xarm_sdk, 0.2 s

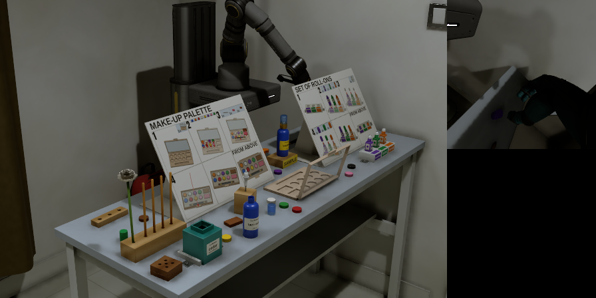R 349 105 108, -4 1 -100, 5 100 0, 33, tips 13 17 104, 18 62 105, 3 62 105. Base. Camera 1522 -1813 739, -60 72 -34, 77 64 0
arm.set_servo_cartesian([349.4, 105.0, 108.3, 179.8, -2.3, 177.2])
arm.set_gripper_position(344)
arm.move_thumb(13.1, 16.7, 104.1)
arm.move_index(17.6, 61.7, 104.7)
arm.move_middle(3.5, 62.2, 104.9)
base.move(0.0, 0.0, 0.0)

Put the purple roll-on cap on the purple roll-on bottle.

arm.set_servo_cartesian([348.8, 103.3, 69.5, 180.2, -0.2, 178.6])
arm.move_thumb(13.2, 17.1, 104.2)
arm.move_index(17.6, 61.1, 104.7)
arm.move_middle(3.2, 61.3, 104.9)
base.move(-0.1, 0.2, 0.0)
